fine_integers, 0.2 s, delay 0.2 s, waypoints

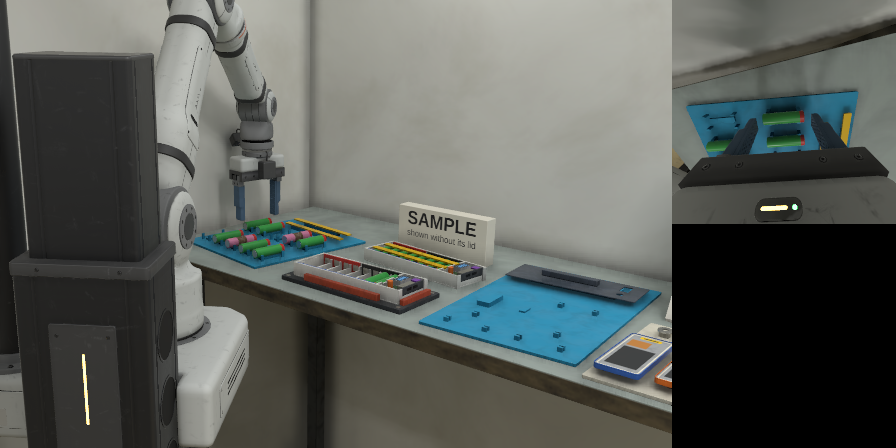R 594 -63 865, 0 0 -100, 72 -70 0, 77. Camera -1035 -352 1257, 97 7 -25, 8 -100 1
59374,-6259,86520,-28927,-12220,33,7692

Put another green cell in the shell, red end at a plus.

59381,-6230,85604,-28933,-12224,15,7692
